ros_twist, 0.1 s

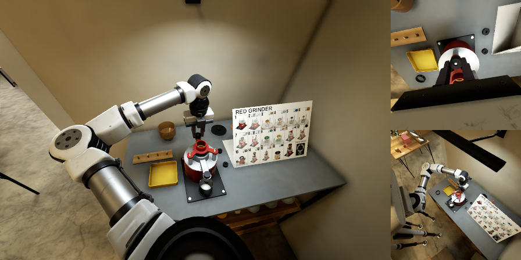R 680 21 200, 0 0 -100, 32 -95 0, 25. Base. Head 4 44. Camera 252 6 633, 72 5 -69, 6 -100 0

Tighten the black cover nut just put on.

twist: {linear: {x: 0.000, y: 0.000, z: 0.000}, angular: {x: 0.02, y: -0.01, z: -2.02}}
gripper: {position: 0.021}
cmd_vel: {linear: {x: 0.000, y: 0.000}, angular: {z: 0.00}}
head: {pan: 0.00, tilt: 0.00}
